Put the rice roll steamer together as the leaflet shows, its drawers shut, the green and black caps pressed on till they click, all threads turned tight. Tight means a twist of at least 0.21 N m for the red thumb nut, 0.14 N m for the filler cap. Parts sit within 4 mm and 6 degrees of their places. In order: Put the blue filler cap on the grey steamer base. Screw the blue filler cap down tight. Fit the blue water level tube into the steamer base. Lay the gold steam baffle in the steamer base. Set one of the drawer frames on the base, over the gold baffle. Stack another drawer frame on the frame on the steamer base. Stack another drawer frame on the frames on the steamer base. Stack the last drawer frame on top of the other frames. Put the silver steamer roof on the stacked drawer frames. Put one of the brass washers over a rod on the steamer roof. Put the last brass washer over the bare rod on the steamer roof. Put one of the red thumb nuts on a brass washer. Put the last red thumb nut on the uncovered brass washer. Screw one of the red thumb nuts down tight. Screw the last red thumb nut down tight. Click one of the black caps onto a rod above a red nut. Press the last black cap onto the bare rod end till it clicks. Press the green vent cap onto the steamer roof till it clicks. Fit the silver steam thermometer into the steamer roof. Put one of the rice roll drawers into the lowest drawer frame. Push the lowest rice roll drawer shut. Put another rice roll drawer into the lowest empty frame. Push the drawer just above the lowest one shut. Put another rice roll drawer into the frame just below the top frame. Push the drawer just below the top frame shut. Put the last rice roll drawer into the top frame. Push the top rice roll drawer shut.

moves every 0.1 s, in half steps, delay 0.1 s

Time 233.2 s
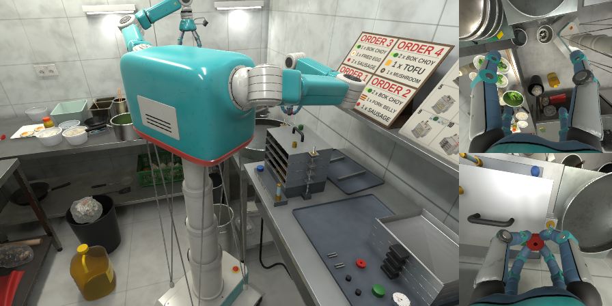C532 R564613519498600498540502592021t500483622i517500622m500517622r483500622e589570453 L448556600500600500576500435126t500573623i573500623m500427623r427500623e384532577

R500522528503500497500
R501514511
hold
hold
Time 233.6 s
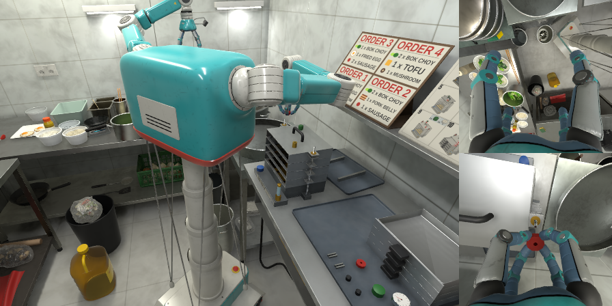C532 R564618526500600499540501592021t500483622i517500622m500517622r483500622e586572459 L448556599500600500576500435126t500573623i573500623m500427623r427500623e384532577

hold
hold
hold
hold
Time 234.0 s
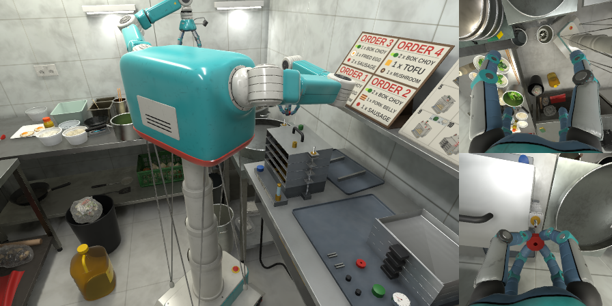C532 R564618526500600500540500592021t500483622i517500622m500517622r483500622e586572458 L448556599500600500576500435126t500573623i573500623m500427623r427500623e384532577

R497498497
hold
hold
hold
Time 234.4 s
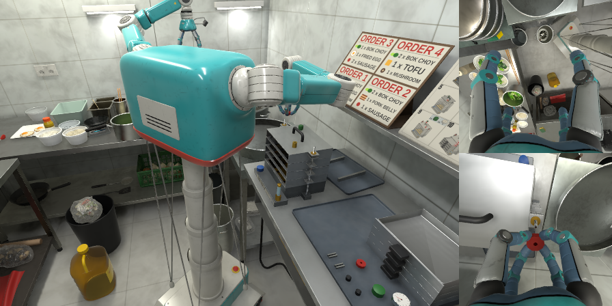C532 R564618526500600500540500592021t500483622i517500622m500517622r483500622e586572458 L448556599500600500576500435126t500573623i573500623m500427623r427500623e384532577

R497498497
R493500496
R491502495
R491504495
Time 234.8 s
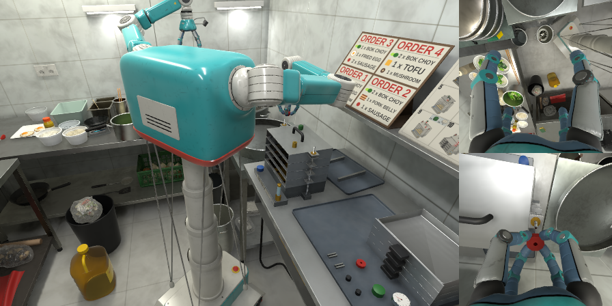C532 R564618526500600500540500592021t500483622i517500622m500517622r483500622e586572458 L448556599500600500576500435126t500573623i573500623m500427623r427500623e384532577

R491504495
R490504497
R490504497
R493504496
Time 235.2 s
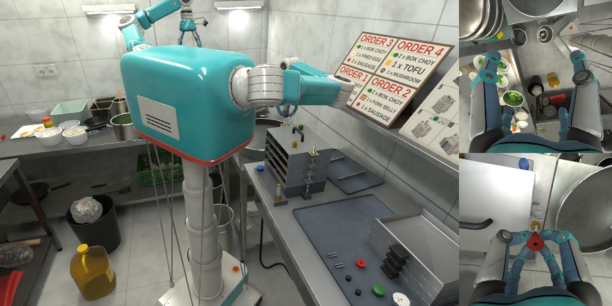C532 R562620525500600500540500592021t500483622i517500622m500517622r483500622e586573458 L448556599500600500576500435126t500573623i573500623m500427623r427500623e384532577

R495506496
R497508497
R498508499
R498508499
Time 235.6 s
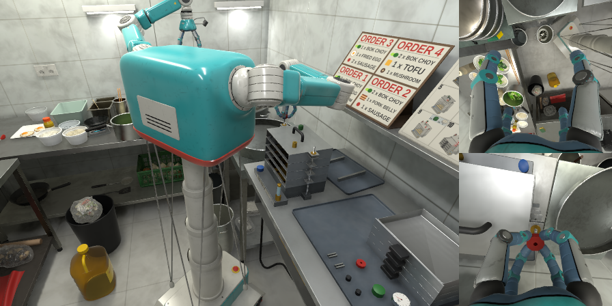C532 R561622525500600500540500592021t500483622i517500622m500517622r483500622e585574458 L448556599500600500576500435126t500573623i573500623m500427623r427500623e384532577

R498508499
R498508499
R498508499
R500510497
